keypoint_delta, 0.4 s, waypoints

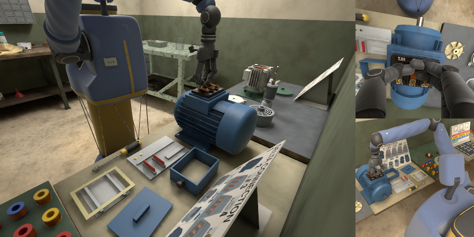R 123 268 769, 0 100 0, 61 0 79, 0, tips 0 -12 159, 15 -1 156, -15 13 162. Camera 534, 1 51 86, 100 -2 0

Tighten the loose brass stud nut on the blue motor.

R502503504496500505506500494t500522483i500491493m500475483
